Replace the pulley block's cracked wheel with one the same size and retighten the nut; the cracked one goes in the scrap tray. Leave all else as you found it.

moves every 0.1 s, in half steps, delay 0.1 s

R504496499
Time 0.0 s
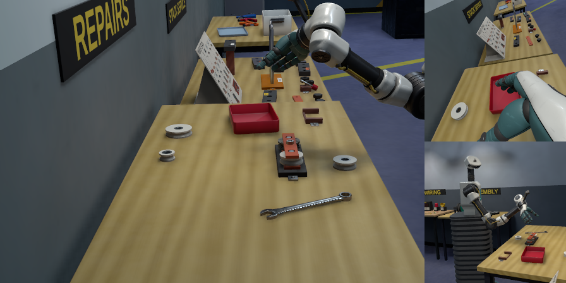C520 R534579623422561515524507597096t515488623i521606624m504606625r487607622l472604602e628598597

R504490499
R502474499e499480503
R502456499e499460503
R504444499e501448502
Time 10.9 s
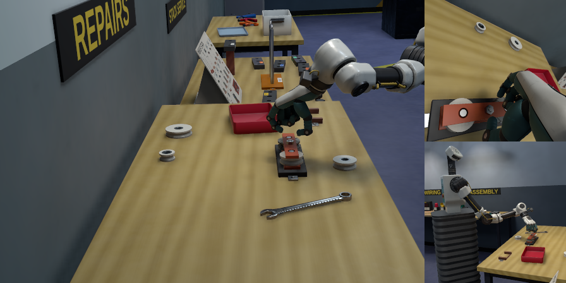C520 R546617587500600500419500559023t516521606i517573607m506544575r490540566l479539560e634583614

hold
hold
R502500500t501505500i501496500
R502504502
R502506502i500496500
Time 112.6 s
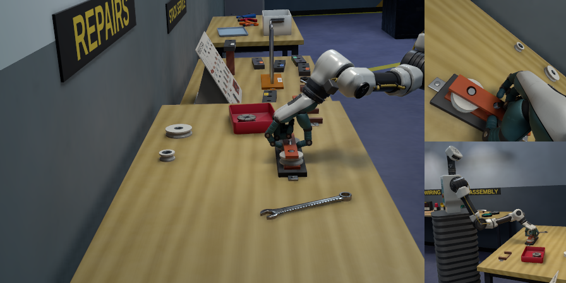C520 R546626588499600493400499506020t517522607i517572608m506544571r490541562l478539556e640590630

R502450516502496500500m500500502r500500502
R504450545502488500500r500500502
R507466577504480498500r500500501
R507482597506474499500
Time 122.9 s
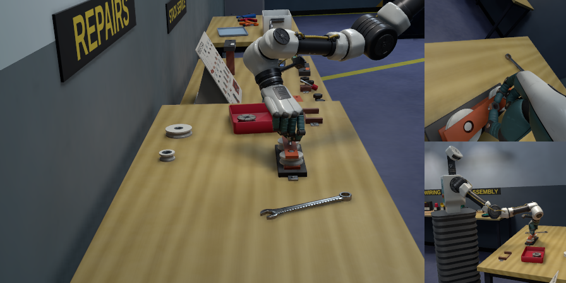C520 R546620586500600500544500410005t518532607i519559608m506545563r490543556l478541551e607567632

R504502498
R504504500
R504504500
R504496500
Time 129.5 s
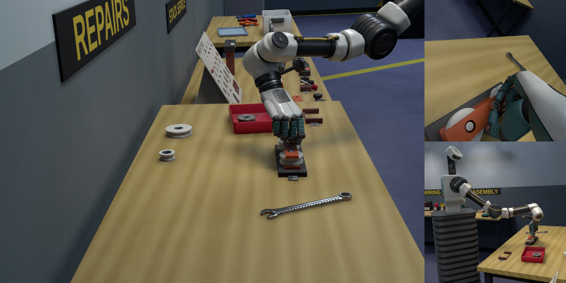C520 R545622586500600500544500410007t518531606i518563607m506544574r490540566l478539559e607566631

R504496500500528500500i501495500
R502496502500558500500i500498500
R502498504500584500500t500504499i500498499
R502498504500600500500t501508498i501495497m500500497r500500497l501500497
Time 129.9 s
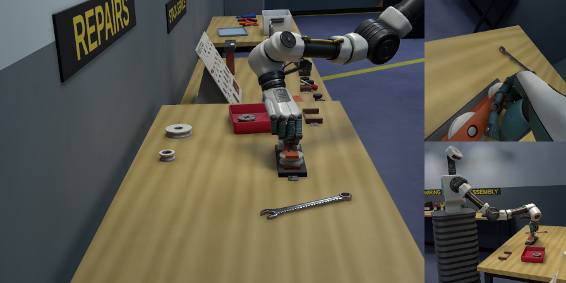C520 R545622586500600501523501403008t518528606i519559608m507544574r490540566l478539559e611572637

R502496504500606502500t501510496i502492495
R502496502500608502500m500500497r500500497
R504496502498606502500t500508497i501490496m500500497r500500497l501501497
R504496502498608502500m500500497r500500497
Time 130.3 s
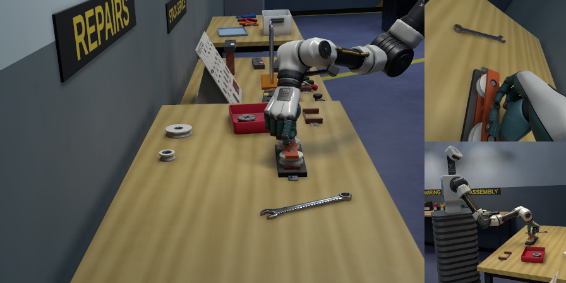C520 R545622587500600501452501412004t518532605i519559607m507544571r490540563l479539557e625583646

R504496502500610500500m500500497
R504496502502614500500i502491495m500500497r500500497l500500498
R504498500502614500500
R504498500502612500500m500500497r500501497l500500498
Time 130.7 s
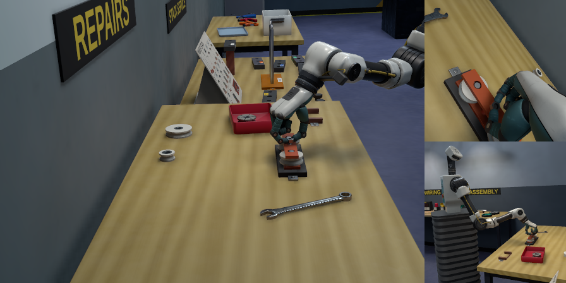C520 R546622588500600500404500471004t518533606i518559608m507544567r490540560l479540554e637589635

R504498500502614500500
R504498500502612500500t501508496m500500497l500501499
R504496500502612500500
R504496500502602500500m500501498r499501499l500501499
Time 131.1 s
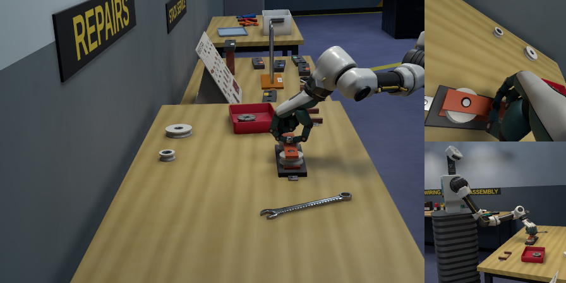C520 R546622588500600499412500548003t517533606i519559608m507544564r490541557l479540552e637586618

R504496500502582500500
R504496500502552498500
R502496500500524498500r500501499l500501499
Rt501506497i501492496
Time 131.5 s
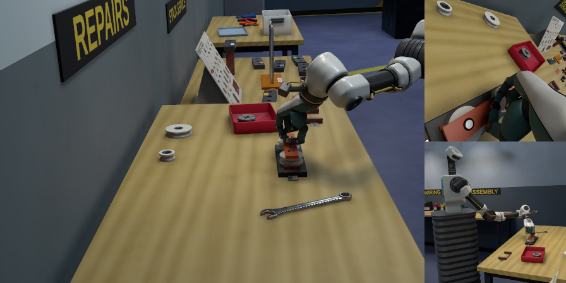C520 R547622587499600500453499588004t518533606i519559608m507545563r490541557l478541551e629576607

Rt501505497i501493496r500502499
Rt501504498i501494497
Rt500502499i500497499r500501500
Rt500501500i500499500r500499500
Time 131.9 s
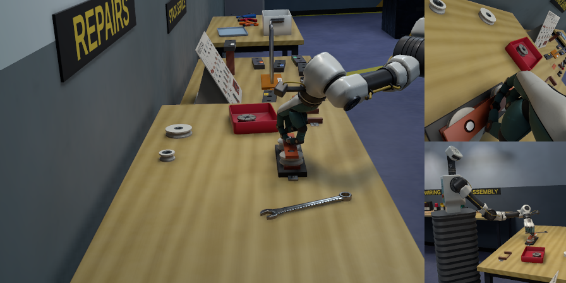C520 R547622587500600500455500589004t518533606i518559608m507545563r490543556l478542551e628575606

R502496502500496500500t500499500i500501500
R502496502500488500500t500496500i500503499
R502498502500472500500t500495500i500506499m500500501r500500501l500500501
R502498502500438500500t499494500i499506499m500499505r500498503l500500503
R502496500500406500500t499497500i499504500m500498507r500498506l500499503
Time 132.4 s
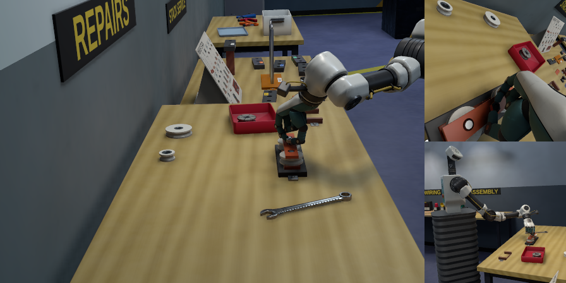C520 R546622588500600500443500582011t518528607i518564607m507545563r490542556l478542551e632580610

R502496502500390500500t500500499m500499509r500499504l500498504
R500496500500386500500r500500503
R500496500500386500500t500501500m500501504r500500502l501497504
R498496498500386500500m500500502r500500502l501499503
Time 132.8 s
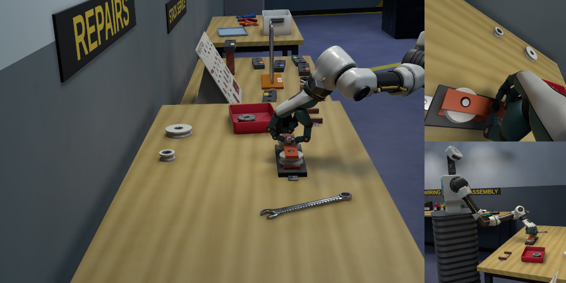C520 R546622588501600500404501529013t517527606i517567608m507543572r490540561l478540555e638587622

R500496498498384500500r500500502l501499504
R500498496498386500500r500500502l501500502
R500498496498388500500r500500502
R500496496498390500500r500500502
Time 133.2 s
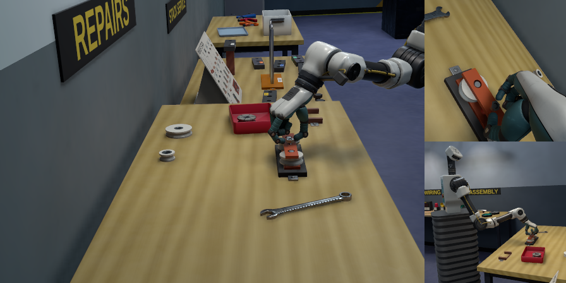C520 R546622588500600501413501451013t517527607i517567608m507543574r490540564l479539559e634588639

R500494496498392498500
R502496496498396498500
R502496496498396498500
R502496496498396498500
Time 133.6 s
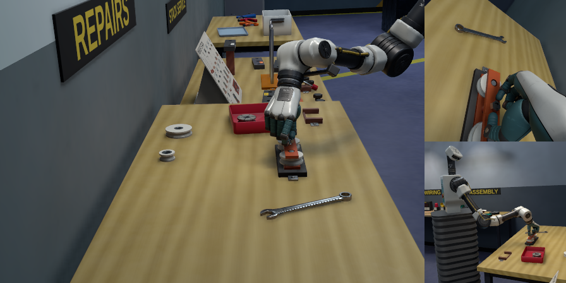C520 R545622587499600501471501404013t517527607i517567608m507543574r490540565l479539559e621581646

R502494496498406498500
R504494496498422498500
R506494499500448500500
hold
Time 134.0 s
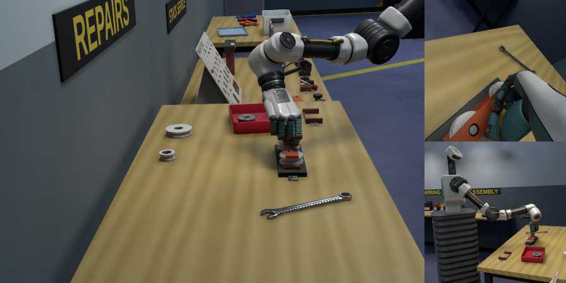C520 R545623587500600500535500406013t517527607i517567608m507543574r490540566l479539559e608569634

R504496502500494500500
R504496502
hold
hold
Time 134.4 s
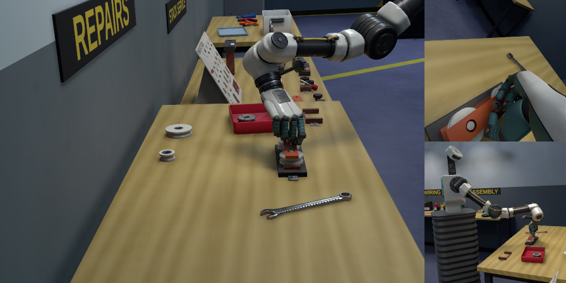C520 R546622587500600500545500411013t517527607i517567608m507543574r490540566l479539559e606566631

Rt500501500i500499500
R502496498502502502500t500505500i500495500
hold
R504496498500504500500i500495500
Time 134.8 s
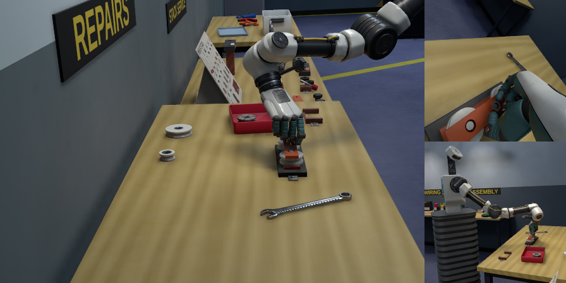C520 R545622586500600500544500410009t517529607i518564608m507543574r490540566l479539559e607566631

R504496500500506500500i500495500
R504496500500514500500t500497500i500495500
R504496500500528500500t500498499i500499499
R502498502500558500500t501502498i501497498m500500499r500500499
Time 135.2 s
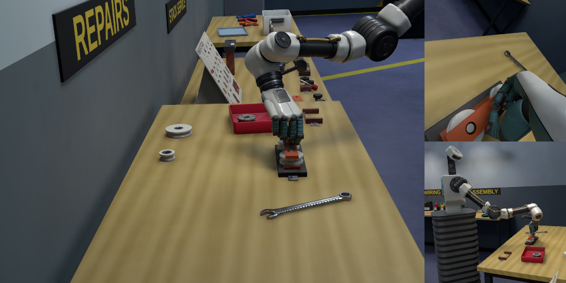C520 R546622586500600500537500407006t517530607i518560608m507543574r490540566l479539559e608568632

R502498504500586502500t501507497i501494496m500500497r500500497l500500498
R502496504500600502500t501509497i501492496l501500497
R504496504500606502500i501492496m500500497r500500497
R504496502498608502500t501508497i502490496m500500497r500500497l501501497
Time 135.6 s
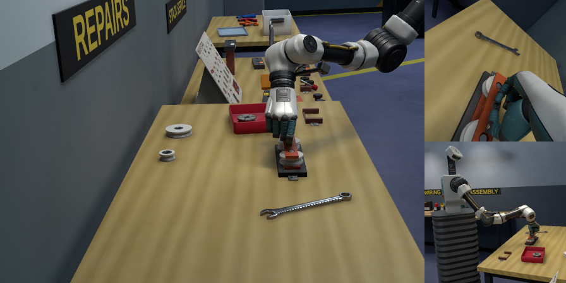C520 R545623587500600501478501402004t517532606i518560607m507543571r490540563l479539557e618578644

R504496500498606502500m500500497
R504496500500608502500m500500497r500500497l500500498
R504496500502612500500i502490495m500500497r500500497l500500498
R504498500502614500500m500500497l500500498
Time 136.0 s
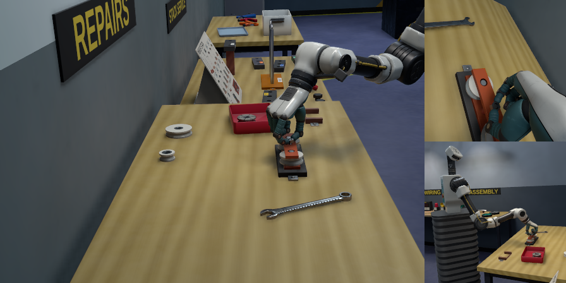C520 R546622588500600500417500444004t517533606i519559608m507543567r490540560l479539554e632587643

R504498500502614502500
R506498501502612502500m500501498r500501498l500501499
R506496499502612500500
R504496498502612500500
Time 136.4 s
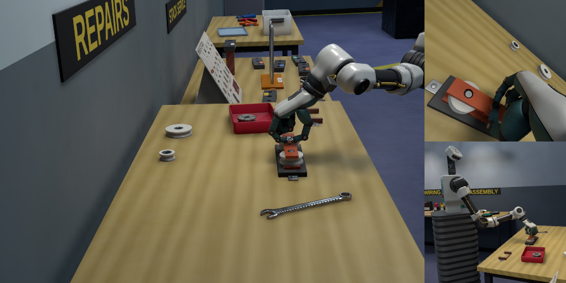C520 R546623588500600499402500520004t518533606i520559608m507544565r491541557l479540552e639589626

R504496496502614500500t501508496m500501498r499501499l500501499
R504496496502602500500
R502496498502582500500
R502496498502554500500r500502499l500501499
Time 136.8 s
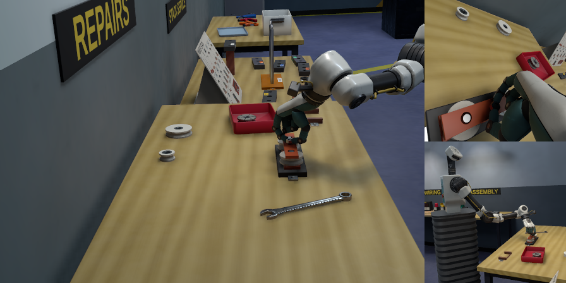C520 R547623588499600499441500581004t517533606i520559608m507545563r490542556l478541551e632580611

R502496500502524498500
hold
R502496500
hold
Rt501506497i500493496
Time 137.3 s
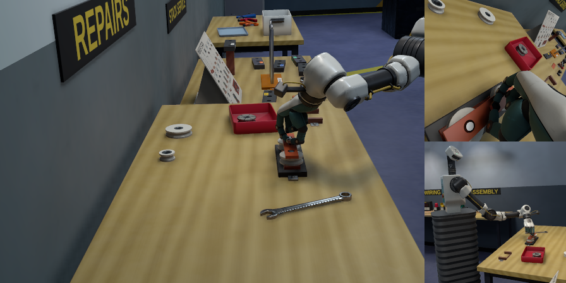C520 R547623588499600500456500590004t517533606i520559608m507545562r490543556l478542551e628575606

Rt500502499i500498499
R502496500500496500500t500499500i500501500
R502496500500488500500t500496500i501503500
R502496500500472498500t500494500i500506500m500500501
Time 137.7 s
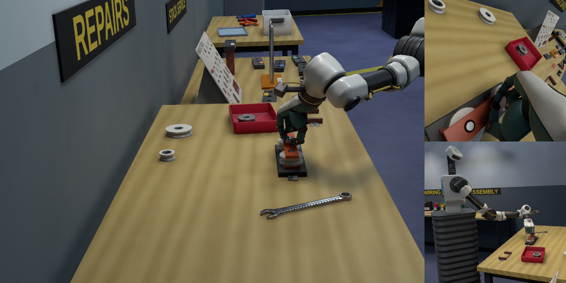C520 R547622587499600500455500589005t517532607i519560608m507545562r490543556l478542551e628576606

R500496500500438498500t500493501i499507500m500499505r500499502l500499501
R500496500500406500500t500497500i498505500m500499506r500498506l501498505
R502496502500388500500t500500499m500500506r500498505l500498504
R502494502500384500500t500502499m500500506r500498507l501498506
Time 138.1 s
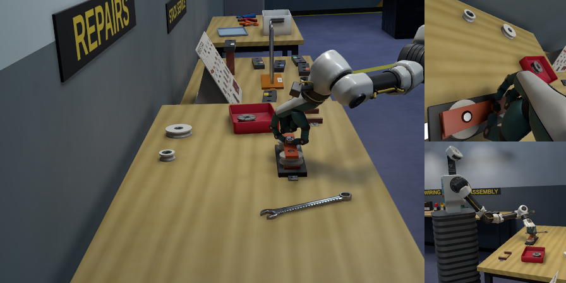C520 R546623588501600500424500565015t517525607i518567608m507544566r490542558l478541552e634583613

R500494500500386500500i500499500m500500505
R500496498500388502500m499499504r500499504l501500504
R498498496498386500500l500500502
R500498496498386500500
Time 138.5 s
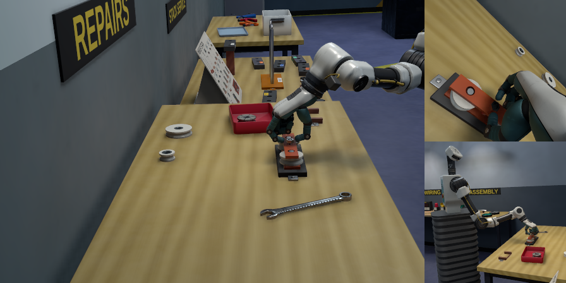C520 R546622588500600501401500489013t517527606i518567608m507544573r490540565l479539558e638589631

R500496498498386500500m500500501r500500501l500500501
R502496498498390500500
R500496496498394498500
R500496496500396498500
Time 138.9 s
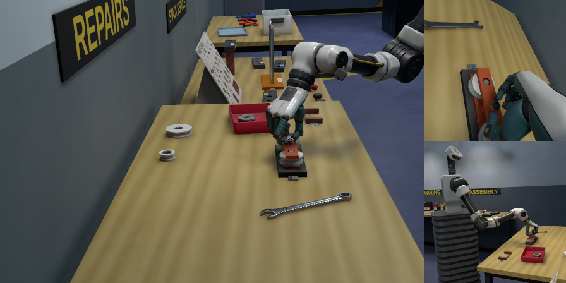C520 R546622588499600501438500422012t517528606i518566608m506543574r490540566l478539560e628585646

R501494494498396498500
R502494496498396498500
R502494496498406498500
R504496496500422498500
